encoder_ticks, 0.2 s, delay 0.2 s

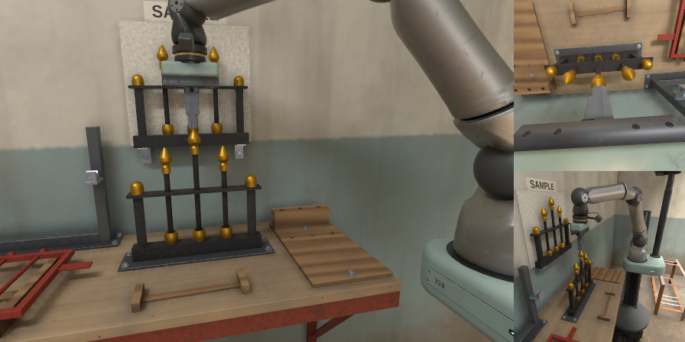R joints 18 30 -19 70 9 81 54, 548 -283 294, 1 -1 -100, 100 2 1, 0. Torso joints 479. Base. Camera 550 364 312, -21 -96 -19, -98 21 -1
2248,2389,1837,2839,2152,2969,2661,0,479,0,0,2048

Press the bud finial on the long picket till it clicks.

2254,2448,1842,2718,2163,3039,2679,0,478,0,0,2048
